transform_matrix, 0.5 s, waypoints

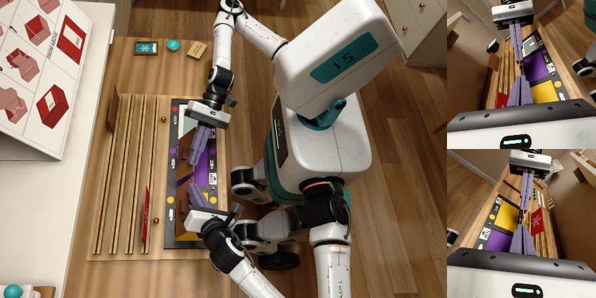R 387 51 138, 29 81 -51, 87 0 49, 2. L 387 141 138, 30 -81 -51, -87 -1 -50, 2. Base. Camera 400 493 1018, -10 -48 -87, -99 3 10
right matrix: -0.402 0.869 0.288 0.387 0.584 0.001 0.812 0.051 0.705 0.495 -0.508 0.138; gripper: 0.002
left matrix: -0.398 -0.868 0.297 0.387 -0.589 -0.006 -0.808 0.141 0.703 -0.497 -0.509 0.138; gripper: 0.002
base: 0.000 0.000 0.000

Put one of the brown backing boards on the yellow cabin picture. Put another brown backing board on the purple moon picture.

right matrix: -0.412 0.865 0.285 0.379 0.583 0.011 0.812 0.052 0.700 0.501 -0.509 0.110; gripper: 0.000
left matrix: -0.400 -0.867 0.297 0.379 -0.588 -0.006 -0.809 0.139 0.703 -0.498 -0.508 0.110; gripper: 0.000
